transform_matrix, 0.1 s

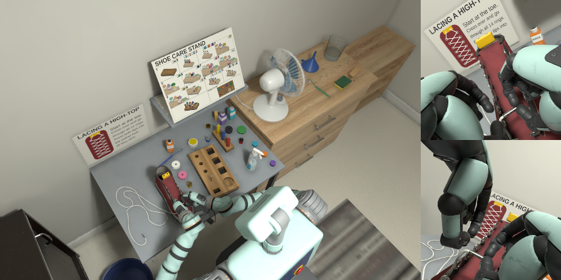R 482 73 116, 47 53 -71, 77 15 62, 0, tips 15 31 91, 16 43 91, 5 37 54. L 465 99 126, 27 -24 -93, -95 -20 -22, 6, tips 15 -26 90, 15 -53 92, 5 -37 62. Base. Camera -18 365 1505, 42 -36 -83, -62 -78 3
right matrix: -0.439 0.766 0.469 0.482 0.833 0.152 0.532 0.073 0.336 0.625 -0.705 0.116; gripper: 0.000; thumb: 0.015 0.031 0.091; index: 0.016 0.043 0.091; middle: 0.005 0.037 0.054
left matrix: 0.136 -0.953 0.270 0.465 -0.950 -0.203 -0.236 0.099 0.280 -0.224 -0.934 0.126; gripper: 0.006; thumb: 0.015 -0.026 0.090; index: 0.015 -0.053 0.092; middle: 0.005 -0.037 0.062
base: 0.000 0.000 0.000

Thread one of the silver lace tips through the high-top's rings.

right matrix: -0.351 0.797 0.491 0.481 0.817 0.004 0.576 0.071 0.457 0.604 -0.653 0.115; thumb: 0.015 0.034 0.090; index: 0.016 0.041 0.090; middle: 0.005 0.037 0.055
left matrix: 0.056 -0.969 0.239 0.470 -0.975 -0.104 -0.194 0.098 0.213 -0.222 -0.951 0.130; gripper: 0.007
